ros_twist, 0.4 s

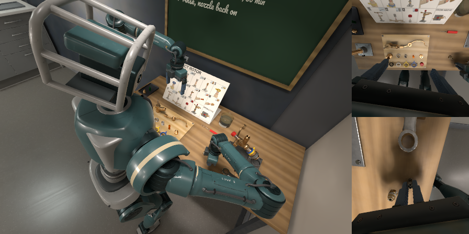R 381 -207 35, 1 0 -100, -83 -56 -1, 12. L 407 160 302, -1 0 -100, 4 -100 0, 110. Base. Camera -73 -396 850, 46 50 -73, 78 -62 7

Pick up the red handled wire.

right_twist: {linear: {x: 0.000, y: 0.000, z: 0.005}, angular: {x: 0.00, y: 0.00, z: 0.00}}
right_gripper: {position: 0.028}
left_twist: {linear: {x: 0.000, y: 0.000, z: 0.000}, angular: {x: 0.00, y: 0.00, z: 0.00}}
left_gripper: {position: 0.110}
cmd_vel: {linear: {x: 0.000, y: 0.000}, angular: {z: 0.000}}
